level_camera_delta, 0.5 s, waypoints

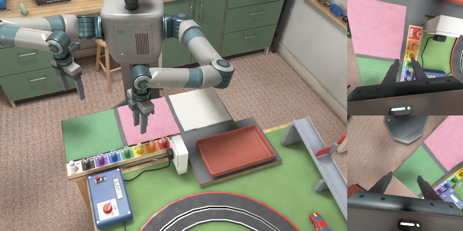R -426 940 970, -1 100 0, 82 1 -58, 89. L -128 988 814, -8 99 -7, 59 -1 -81, 42. Camera 1130, 1 75 66, 100 -1 0

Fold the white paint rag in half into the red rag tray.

R627521510499538499486 L596505571503525496501
